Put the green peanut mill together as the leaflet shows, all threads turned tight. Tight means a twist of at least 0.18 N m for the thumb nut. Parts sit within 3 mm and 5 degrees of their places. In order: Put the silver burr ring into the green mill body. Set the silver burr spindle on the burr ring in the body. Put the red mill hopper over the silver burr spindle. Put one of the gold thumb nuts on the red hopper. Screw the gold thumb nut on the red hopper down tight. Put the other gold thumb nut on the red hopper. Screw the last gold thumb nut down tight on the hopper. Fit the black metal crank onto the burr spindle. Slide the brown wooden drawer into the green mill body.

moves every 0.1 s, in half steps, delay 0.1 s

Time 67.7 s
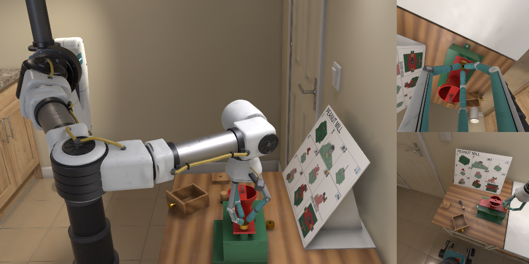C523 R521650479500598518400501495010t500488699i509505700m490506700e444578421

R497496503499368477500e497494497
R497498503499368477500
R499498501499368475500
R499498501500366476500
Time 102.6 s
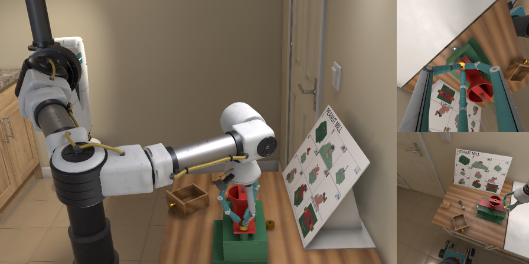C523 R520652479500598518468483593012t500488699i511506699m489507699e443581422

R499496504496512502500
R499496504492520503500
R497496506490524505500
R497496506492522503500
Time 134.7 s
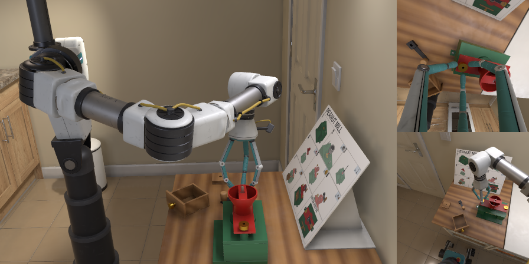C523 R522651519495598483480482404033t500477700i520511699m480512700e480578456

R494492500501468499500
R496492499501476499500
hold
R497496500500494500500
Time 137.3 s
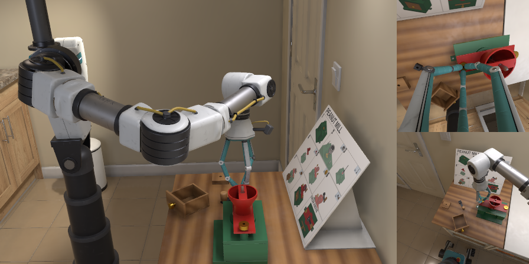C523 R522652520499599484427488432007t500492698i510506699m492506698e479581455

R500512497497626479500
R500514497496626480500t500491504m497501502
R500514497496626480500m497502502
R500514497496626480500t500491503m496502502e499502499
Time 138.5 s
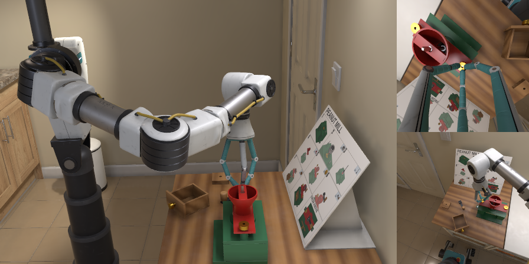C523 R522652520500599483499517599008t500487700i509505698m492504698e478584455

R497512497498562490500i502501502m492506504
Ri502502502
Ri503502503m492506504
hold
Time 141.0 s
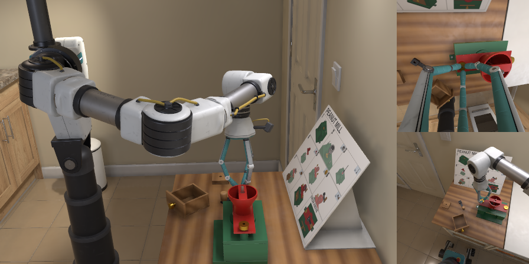C523 R522650519499598483452484414010t500488699i510506700m490506699e480575454

R497498503501368523500
R497498503503368524500
R496498502501368523500
R499498501501368523500
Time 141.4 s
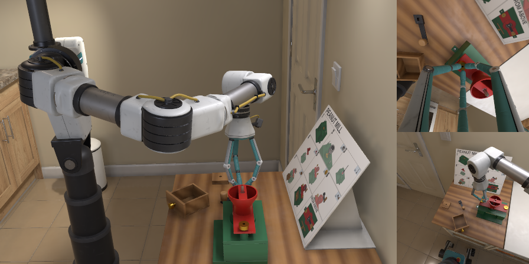C523 R522650519499599483532484407010t500488699i510506700m490506699e480573454

R499498501501368523500e501480499
R499498501501368523500
R497496503501368523500
R497498503501368523500
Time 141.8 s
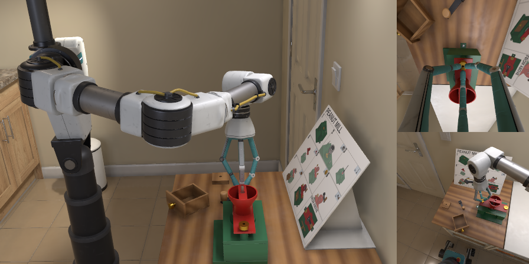C523 R522650519499599483591494459010t500488699i510506700m490506699e480570454

R497498503501368523500
R499498501500368524500
R499504501500392518500
R497516503501434511500
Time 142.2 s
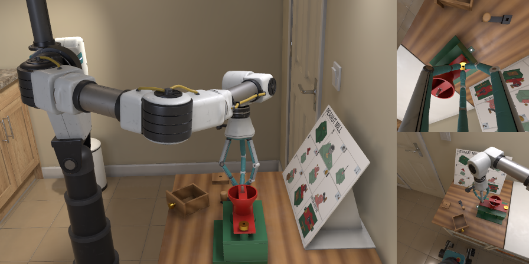C523 R522650519499599483592507538010t500488699i510506700m490506699e481568454

R496520502
R497516500
R497512497498524496500
R497512497498570490500i504501503m501500501
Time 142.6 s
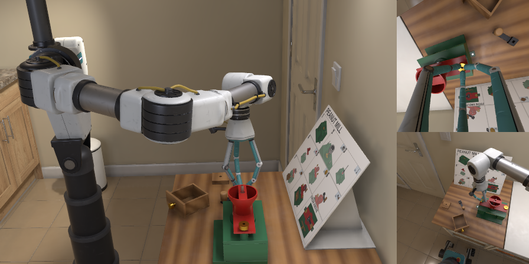C523 R522652520500599484577511563008t500488699i507505697m489505699e481568455

R498512496498608482500i504502503
R498512496497628479500t500501500i503502502m501500500
R497512497497634479500t500506498i496498499m507496497
R497512497499636477500t500510497i490495497m512493495
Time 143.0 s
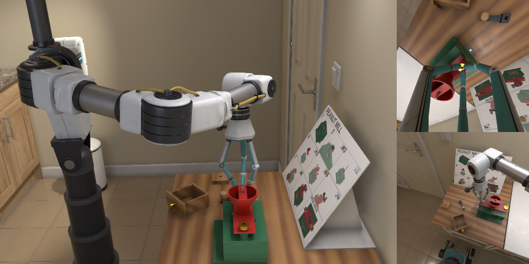C523 R522652520500599483599503516008t500489699i508504698m490506699e480570455

R499512499497636476500t500510497i489494496m511493495
R501510499497636476500
R501510499497636476500t500496503i505504503m495504503
R503510497497636476500t500494503
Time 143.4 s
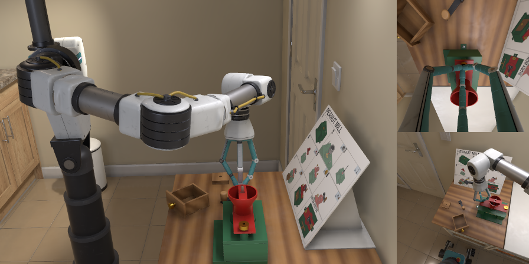C523 R522652520499599483579491439000t500493697i504502697m495502697e480572455

R501510496497636476500t500493503i505503502
R500512497497636476500t500493503i505503501m498501500e496512496
R498512496497636476500t500493503i504502501
R497512497496636478500t500493504
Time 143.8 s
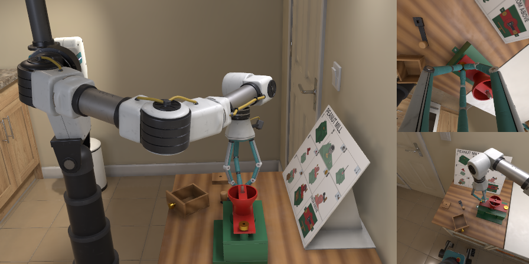C523 R522652520499599484498484401007t500492698i510506699m491505699e480575454

R497512497496636478500t500492504i499500500
R499512499496636478500t500491504
R500514497496636478500
R500514497499636477500t500490504
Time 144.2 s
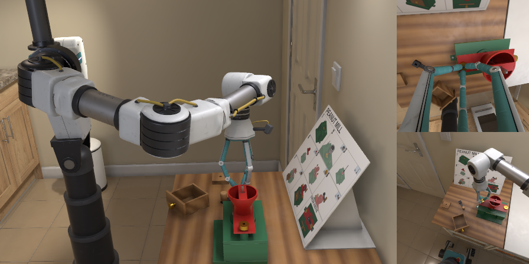C523 R522652520499599484432487428008t500492699i510506699m490505699e479576454

R497514497499636477500t500490504
R497514497496636478500t500489504m499501501
R499514499496636478500
R500514497497636479500t500490503m499503502
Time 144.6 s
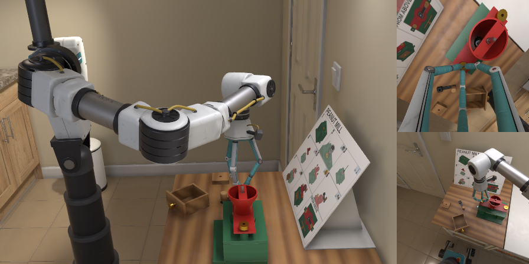C523 R522652520500599484400500500008t500490700i510506699m491504698e479580454

R498512496497636479500t500490503m498503502
R498512496497636479500
R498512496497636479500t500498500m497503503
R497512497496636478500t500506497m495503503e494520500
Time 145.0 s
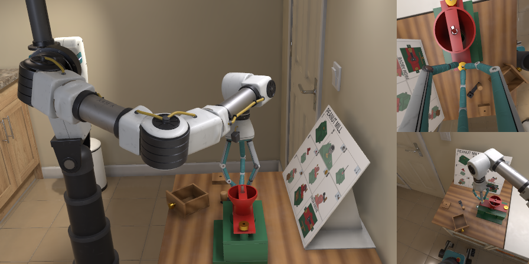C523 R522652520499599484432512573014t500480703i510506699m493505698e478583455

R497512497496636478500t500507497
R499512499497636476500t500505498i499502501m493502504
R499512499498612482500m492503504
R500512497498568487500t500501500i499504502
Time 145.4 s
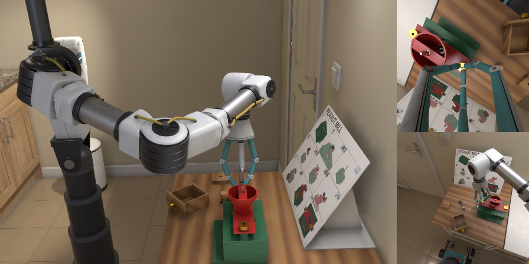C523 R522652520499599483509517598008t500487700i510503698m493505698e478586456

R500512497498530496500t500501500i500504502m491503504
Ri500504502
Ri501504502m491504503
Ri501505502
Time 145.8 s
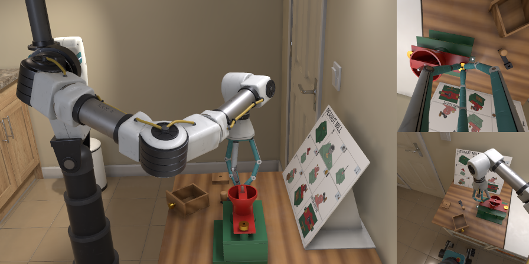C523 R522652520499599484537515591007t500489699i509504699m492505699e477588456

Rm491504503
Ri502505503m491504504
Ri504504503
Rm493506503
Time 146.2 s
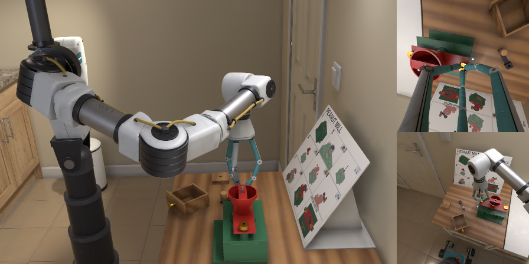C523 R522652520499599484537515591008t500489699i506506698m490504699e477588456

Ri506503503m493507503
R499508499i507503503
R499498499i508502503m493508503
R499490499499484504500i509502504
R497490500499444510500i509501503
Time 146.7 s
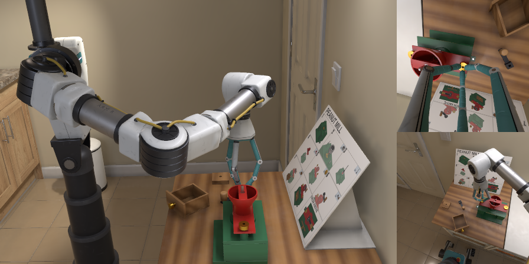C523 R522651519499599483537516591012t500489699i508507700m486508701e477588456

R496492502499402516500m503498499e504474493
R494496503501378520500i502500500m506495497e507456490
R497496503501370523500i496498498m506495497
R499496501501368523500i495498498
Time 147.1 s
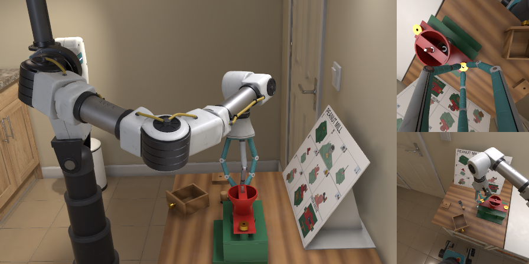C523 R522651519499599483479517596015t500489699i515508702m488507700e478583455

R499496501501368523500
R496498502501368523500m501500500
R496498502501368523500
R497498503501368523500
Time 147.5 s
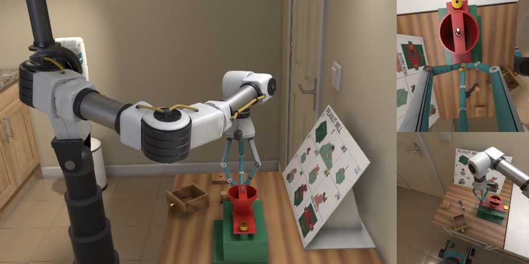C523 R522650519499599483414508551011t500489699i510506700m490506699e479579454

R499498501501368523500
R497498503501368523500
R497498503501368523500e500480494
R497498503501368523500
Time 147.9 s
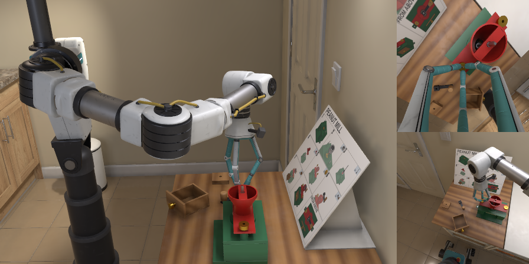C523 R522651519499599483404494473010t500489699i510506700m490506699e480576454

R499496501501368523500
R499498501501368523500
R499498501501366523500
R499498501501368523500
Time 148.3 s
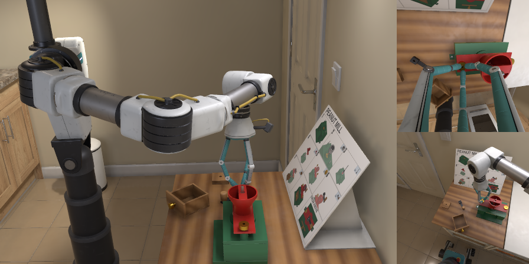C523 R522651519499599483455484412010t500489699i510506700m490506699e480573454

R497496503501368523500
R497498503501368523500
R497498503501368523500
R497498503501368523500
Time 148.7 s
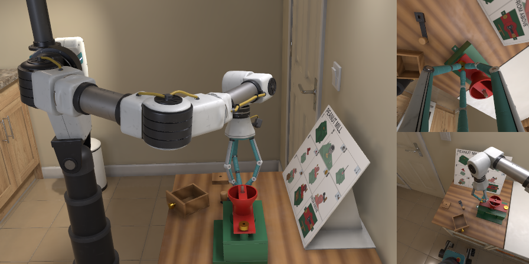C523 R522651519499599483535484408010t500489699i510506700m490506699e480571454

R499498501501368523500
R499498501501366523500
R499498501501368523500
R497498503500368524500
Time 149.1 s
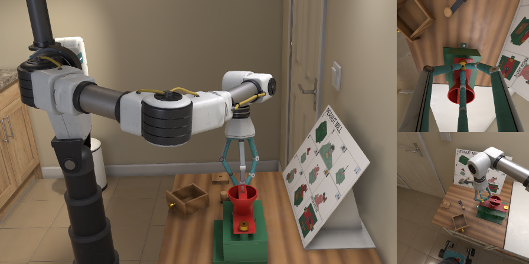C523 R522651519500599483593494463010t500489699i510506700m490506699e480570454

R496498502500368524500
R497498503501368523500
R499502501501384520500e498488496
R499512501501426514500
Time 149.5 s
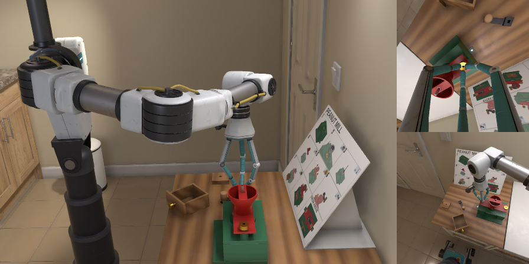C523 R522651519499599483587509549010t500489699i510506700m490506699e481568454

R497520503500466506500
R497516503
R497514497500516497500
R497512497498560490500
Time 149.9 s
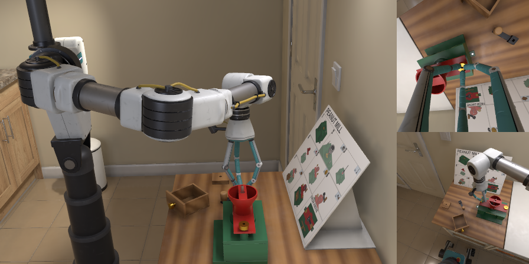C523 R522652520500599484578510561008t500489699i507504698m489505699e481567455

R498512496498600485500i504503502
R497512497496626480500i504503503
R497512497497634479500i505504503
R497512497499636477500
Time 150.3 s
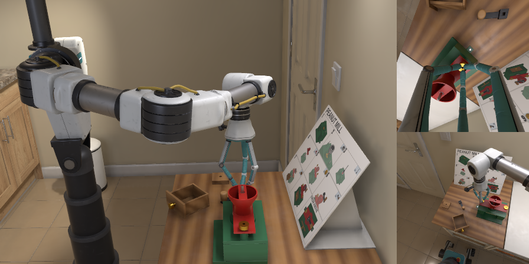C523 R522652520499599483600502508008t500489699i508504698m490506699e481569455

R499512499499636477500i505504504
R499512499497636476500t500498501
R499512499496636478500
R497514500496634478500i506504503
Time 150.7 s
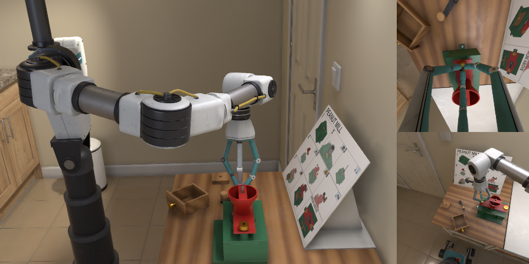C523 R522652520499599484573490433008t500490699i508505699m490506699e480571454

R499514499497636476500t500497502
R497514497497636476500t500496502i506504503
R498512496497636476500t500494503i506504503e496514496
R498512496496636478500e497512497
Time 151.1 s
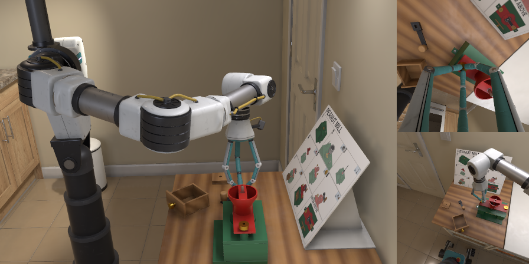C523 R522652520500599484500484401008t500492698i509506700m490506699e480573454

R497512497497636479500t500493503i506503502
R497512497497636479500t500493503i504502501
R497512497496636478500t500492503i497498498
R497512497496636478500t500491504i495497498
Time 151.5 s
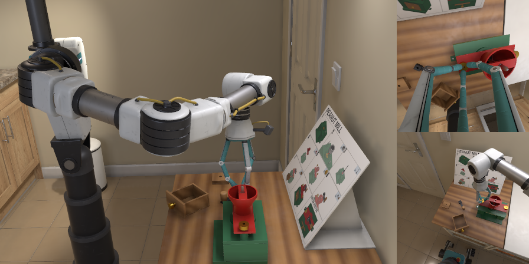C523 R522652520499599484426488433012t500491699i515509702m491506699e480575454

R499514499496636478500i496498498
R500514497497636476500t500491503i498499499m498500501
R500514497499636477500t500491503
R498512496497636479500t500491503
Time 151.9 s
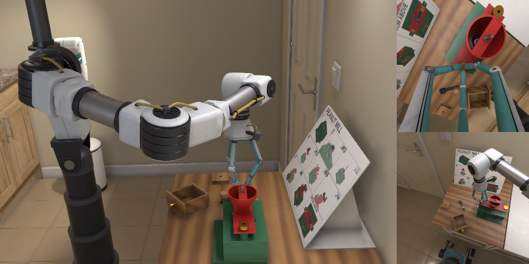C523 R522652520500599484400501508008t500490700i510506700m492505698e479578455

R500512497497636479500m497501502
R500512497496636478500
R498512496496636478500t500494501m497502503
R497510497496636478500t500505498m495501503
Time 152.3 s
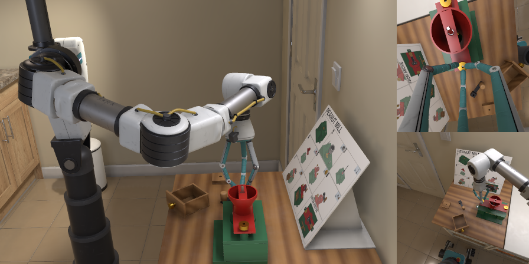C523 R522652520499599484439513578013t500482702i511505699m493505698e479581455

R497512497497636476500t500506498e493520499
R497512497499636477500t500505498m494502503e493520499
R497512497499620480500i499503501m493503504
R500512497498578487500i499504502
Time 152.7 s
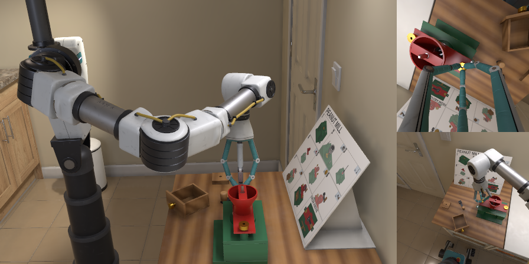C523 R522652520499599484516516597008t500488700i510503698m492504699e478584455

Ri500504502m494504504
R500512497i500505502m493504503
Rm493505503
hold
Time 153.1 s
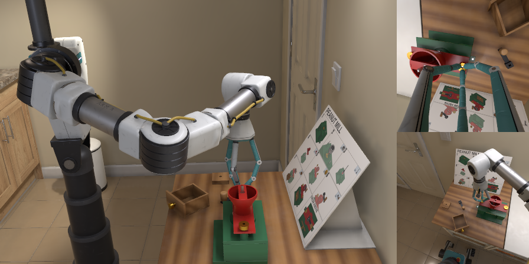C523 R522652520499599483539515591008t500488699i509504699m491504699e478586455

Ri501505502
R500508497m493506503
R500496497i501506503
R499490499500486503500i502506503m492506503
R500490500499444510500
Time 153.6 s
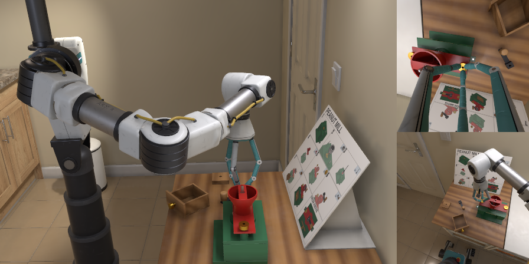C523 R522651519499599483539516591012t500488699i510506700m488507701e478586455

R497492503501402517500m501499499
R497494503500378521500i501499499m505496497
R496496502500370521500i500496498m506496497
R497498503501368523500i499496498m503498499
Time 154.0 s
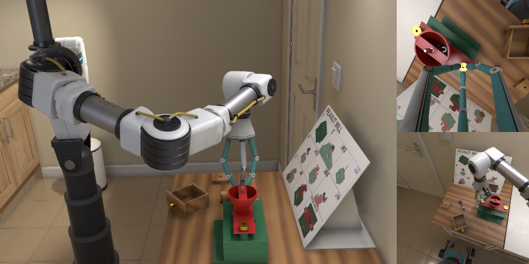C523 R522651519499598483471516594012t500488699i511508700m489506700e479582455

R497498503501366523500
R499498501501366523500
R497498500501366523500
R497498503501368523500
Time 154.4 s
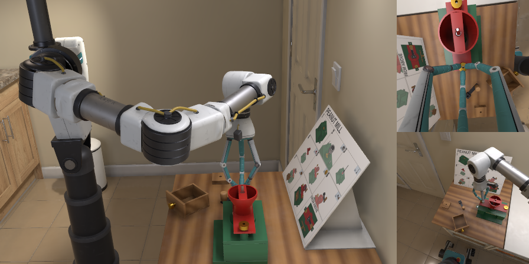C523 R522651519499598483415508552011t500488699i510506699m489506700e479580455

R497496503501368523500
R497498503501368523500
R499498501501366523500
R499498501501366523500
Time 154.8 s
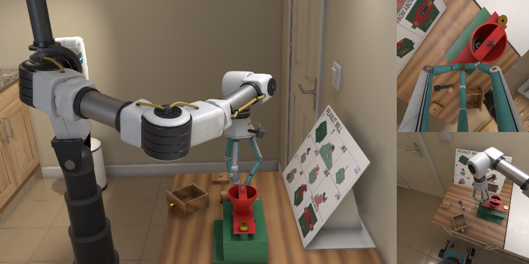C523 R522651519499599483404494474011t500488699i510506699m490506700e479577455

R499498501501366523500
R497498503501368523500
R497498503501368523500
R497498503501368523500
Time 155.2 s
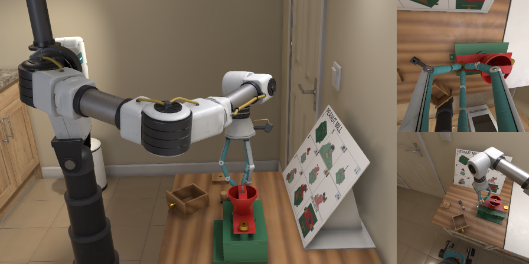C523 R522651519499599483455484412011t500488699i510506699m490506700e480575454

R497498503501366523500e501482499
R497498500500366524500
R499496501501366523500
R499498501501368523500
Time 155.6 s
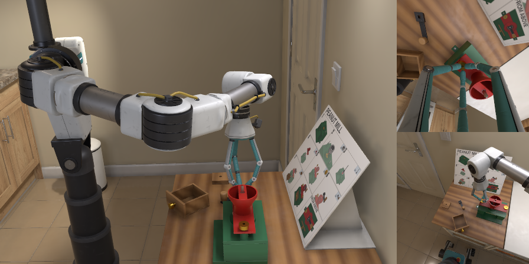C523 R522651519499598483536484408011t500488699i510506699m490506700e480572454

R497498503501368523500
R496498502500368524500
R497496503500366524500
R499498501501366523500
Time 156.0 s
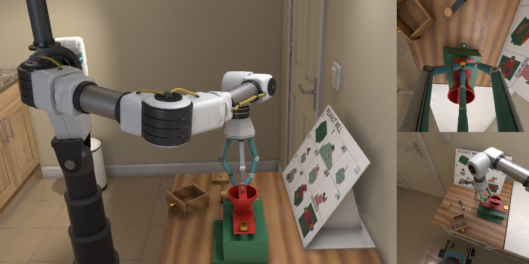C523 R522651519499598483593494463010t500488699i510506699m490506700e480570454

R499498501503366524500
R497498500501368523500
R499502501501384520500
R497514503499426513500
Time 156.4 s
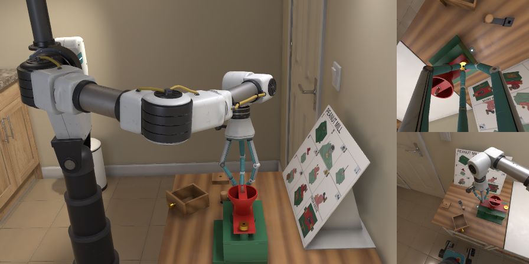C523 R522651519499599483590508542010t500488699i510506699m490506700e480569454

R497520503
R497516503
R497512500500516497500i502501502
R499512499500558492500m501501500
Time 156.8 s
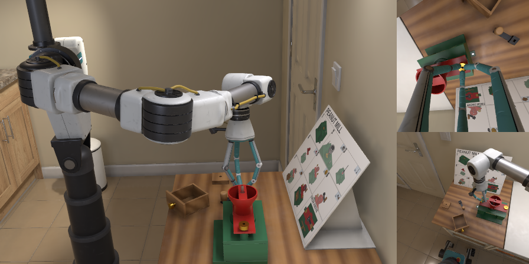C523 R522652520500599483578511562009t500488699i507504697m489505699e481569455

R497512497498600485500i504502503
R497510497499626480500i504503503
R497510497499634477500i505504504m501501501e497512497
R497512497499634477500e497512497
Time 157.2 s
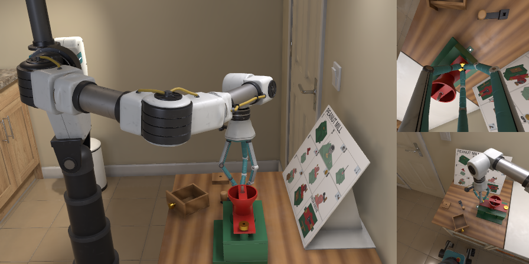C523 R522652520499599483600502509008t500489699i508504698m490506699e481570455

R497512500497634476500i505504504m500499500
R497512500496636478500t500499501i506505504m500499500
R499512499497636476500
R499514499499636477500t500498502
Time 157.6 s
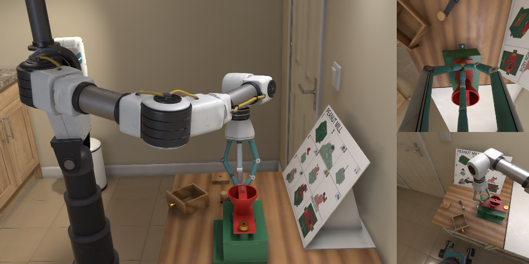C523 R522652520499599483574489434007t500490698i508505699m490506700e480571455

R497514497499636477500t500497502i507504503
R498514496497636479500t500496502
R498512496496636478500t500495503i507503503
R498512496496636478500t500494503
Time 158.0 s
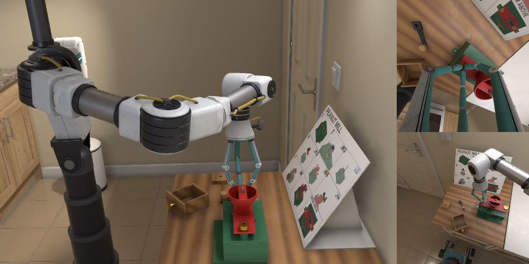C523 R522652520499599484501484401008t500492699i510506700m490506700e480574454

R498514496496636478500t500494503
R498514496496636478500t500493503i502501500
R498514496496636478500t500492503i496498498
R498514496496636478500i495497497e496516499
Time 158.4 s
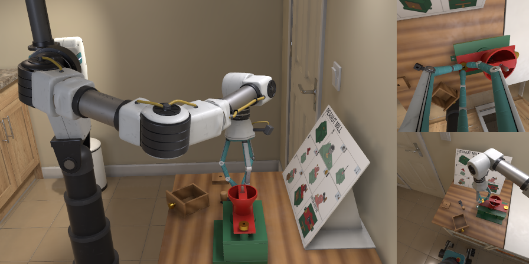C523 R522652520499599484427488432011t500491699i515509702m491505700e479577454

R498514496496636478500t500491502
R498514496496636478500m498501500
R500514497497636476500t500492502
R500512497497636476500
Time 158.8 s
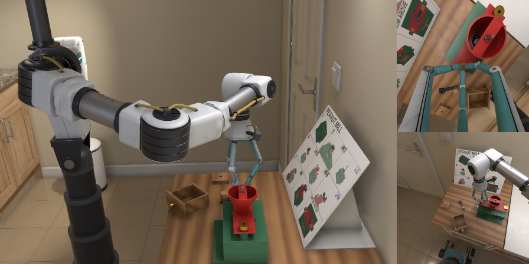C523 R522652520499599483400500507009t500489699i510506700m491504698e479579455

R498512496499636477500m498503502
R498510496497636479500m497503503
R497510497497636479500t500504499
R499510499496636478500t500506498
